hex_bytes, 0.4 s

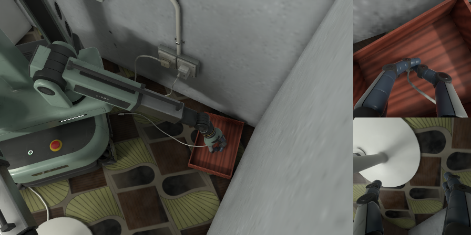R -386 1084 -61, 0 100 0, 96 0 29, 126, tips 0 -75 146, 12 74 147, -12 74 147. L 182 1245 411, 41 90 -16, -69 20 -69, 0, tips 0 6 141, 12 9 140, -12 -16 148. Camera 1277, -2 91 42, 100 2 0

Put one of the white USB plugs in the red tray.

80080080080080080000080080080080080080080080080080081E801800800800FFF80096D90B80073889280063B90E
